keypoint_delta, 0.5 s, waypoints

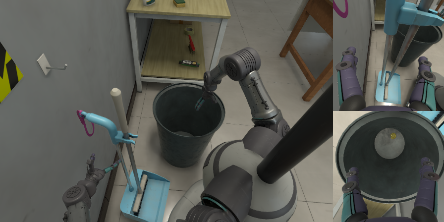R 212 705 643, 0 100 0, -89 0 -46, 83, tips 0 -50 96, 8 49 97, -8 49 97. L -196 639 312, 19 39 90, 98 -5 -19, 83, tips 0 50 96, 8 -49 97, -8 -49 97. Camera 1333, 2 76 65, 100 -3 0

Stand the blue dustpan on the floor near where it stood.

done
